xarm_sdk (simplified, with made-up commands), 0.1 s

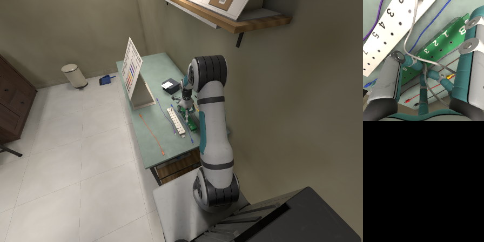R 603 -166 47, 1 -3 -100, -12 -99 3, 18, tips 0 -17 133, 112 -36 130, 10 14 133, -10 14 132, -111 -36 130. Base. Head -25 51. Camera 12 154 780, 57 -27 -78, -42 -91 0
arm.set_servo_cartesian([602.5, -165.5, 46.5, 178.3, -0.7, -7.1])
arm.set_gripper_position(98)
arm.move_thumb(0.0, -17.2, 133.0)
arm.move_index(112.0, -36.4, 130.0)
arm.move_middle(10.4, 13.9, 132.5)
arm.move_ring(-9.9, 13.7, 132.5)
arm.move_little(-111.4, -36.5, 130.5)
base.move(0.0, 0.0, 0.0)
head.move(-25.1, 51.2)

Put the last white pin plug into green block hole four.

arm.set_servo_cartesian([605.8, -165.1, 61.2, 179.8, -0.1, -7.1])
arm.set_gripper_position(103)
arm.move_thumb(0.0, -17.3, 132.4)
arm.move_index(113.3, -36.8, 129.5)
arm.move_middle(10.2, 14.2, 132.4)
arm.move_ring(-9.9, 13.6, 132.2)
arm.move_little(-112.8, -36.4, 129.1)
